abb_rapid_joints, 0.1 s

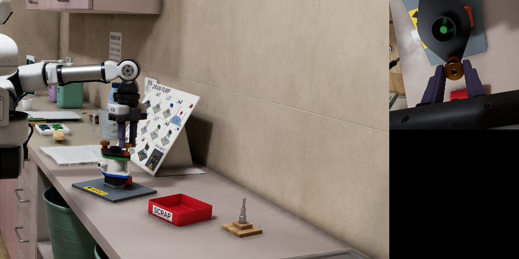R joints -81 112 75 108 64 96 -134, 649 161 1074, 1 -1 -100, 97 23 1, 28. Torso joints 616. Base. Camera -60 -1390 1434, 51 84 -18, 86 -51 6
MoveAbsJ [-80.7,112.0,74.7,107.5,64.3,96.2,-134.4], vmax, fine, tool0;
g_MoveTo 27.6;
Set_torso [615.5];
Set_base [0.0,0.0,0.0];

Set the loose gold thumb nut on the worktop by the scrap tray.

MoveAbsJ [-80.1,112.9,73.6,106.6,63.2,97.5,-132.9], vmax, fine, tool0;
g_MoveTo 0.3;
